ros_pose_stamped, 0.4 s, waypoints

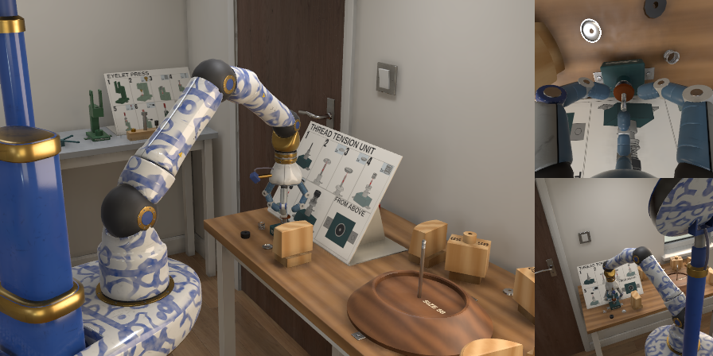R 600 0 70, 0 0 -100, 86 50 0, 38, tips 0 -27 132, 23 14 133, -23 14 133. Base. Camera -723 -926 719, 76 57 -32, 60 -80 0
pose: {position: {x: 0.5996, y: 0.0000, z: 0.0697}, orientation: {x: 0.498, y: 0.867, z: 0.000, w: 0.000}}
gripper: {position: 0.0384}
thumb: {thumb_x: 0.0000, thumb_y: -0.0273, thumb_z: 0.1324}
index: {index_x: 0.0235, index_y: 0.0137, index_z: 0.1328}
middle: {middle_x: -0.0235, middle_y: 0.0136, middle_z: 0.1328}
base: {forward: 0.0000, left: 0.0000, turn_left: 0.000}

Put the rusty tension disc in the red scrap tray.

pose: {position: {x: 0.5990, y: -0.0005, z: 0.0577}, orientation: {x: 0.498, y: 0.867, z: 0.000, w: 0.001}}
gripper: {position: 0.0389}
index: {index_x: 0.0236, index_y: 0.0137, index_z: 0.1327}
middle: {middle_x: -0.0235, middle_y: 0.0137, middle_z: 0.1327}
base: {forward: 0.0002, left: 0.0000, turn_left: 0.000}
